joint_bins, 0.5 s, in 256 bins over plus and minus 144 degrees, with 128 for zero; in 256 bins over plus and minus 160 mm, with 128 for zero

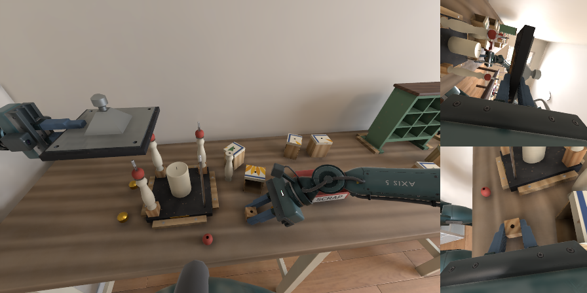R joints 80 68 -108 122 -67 31 -56, 358 -125 17, 7 75 -66, 100 -8 1, 28. L joints 107 68 -121 86 11 76 -15, 463 246 249, -1 -100 -1, 0 -1 100, 16. Torso joints 318. Base. Head -7 39. Camera 115 -10 457, 77 -9 -63, -12 -99 0

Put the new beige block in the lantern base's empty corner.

135 130 132 132 130 136 134 50 128 128 128 128 128 128 128 27 128 128 128 128 128 128
